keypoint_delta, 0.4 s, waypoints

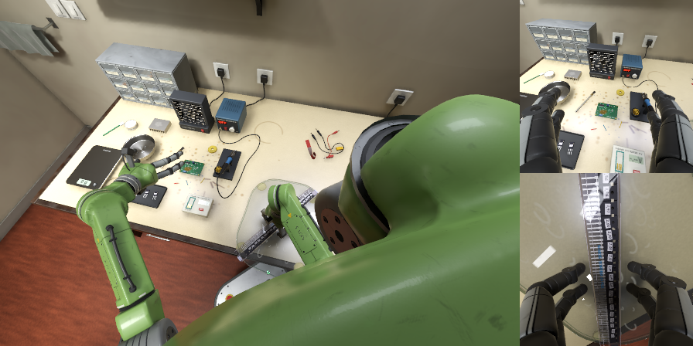R 64 813 234, -1 100 -1, 62 0 -78, 60, tips 18 -37 147, 18 39 146, -18 38 147, -18 -38 147. L -330 560 375, 5 50 86, 100 0 -6, 126, tips 18 74 147, 18 -74 147, -18 -74 147, -18 73 147. Head -32 60. Camera 837, 0 87 50, 100 0 0

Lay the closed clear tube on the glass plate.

R492450516497499503502499496t501498500i500502500m500501500r500498500 L500500500i500500500m500500500r500500500
